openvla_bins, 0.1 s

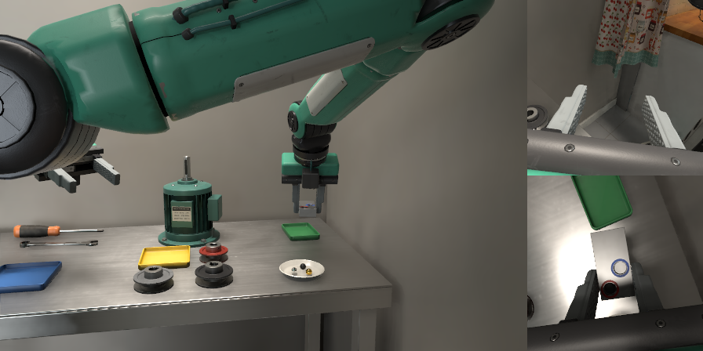R 93 66 892, 1 83 56, 100 1 -4, 36. L -278 8 681, 71 37 -59, -68 15 -72, 62. Camera 327, 0 -98 -18

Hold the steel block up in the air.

124 127 125 128 114 126 60 132 130 133 127 121 126 145
